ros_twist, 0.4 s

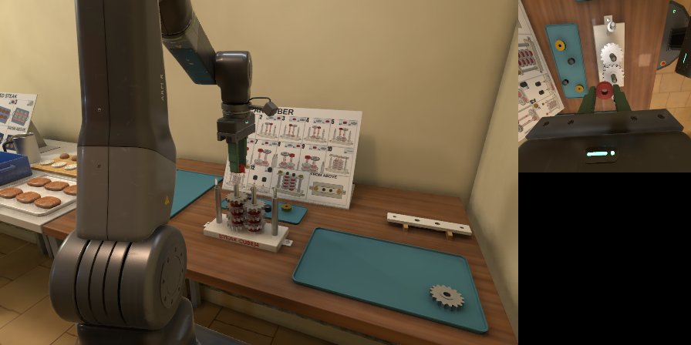R 480 63 181, 0 1 -100, -100 -1 0, 31. Base. Camera -153 -271 443, 85 37 -37, 40 -92 -1

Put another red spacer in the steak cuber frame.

twist: {linear: {x: -0.048, y: -0.115, z: -0.032}, angular: {x: 0.00, y: 0.00, z: 0.00}}
gripper: {position: 0.020}
cmd_vel: {linear: {x: 0.000, y: 0.000}, angular: {z: 0.000}}
